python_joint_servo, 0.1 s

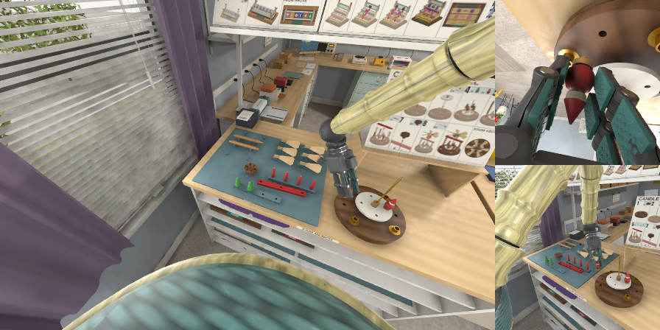R joints 133 5 24 107 -43 -74 -7, 619 -171 131, -36 -52 -77, 82 -57 -1, 28. Torso joints 670. Camera 124 31 660, 64 26 -72, 38 -93 0
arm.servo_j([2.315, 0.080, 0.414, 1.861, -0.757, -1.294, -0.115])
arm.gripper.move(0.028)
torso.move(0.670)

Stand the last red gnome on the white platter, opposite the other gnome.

arm.servo_j([2.332, 0.107, 0.374, 1.907, -0.895, -1.246, -0.205])
arm.gripper.move(0.015)
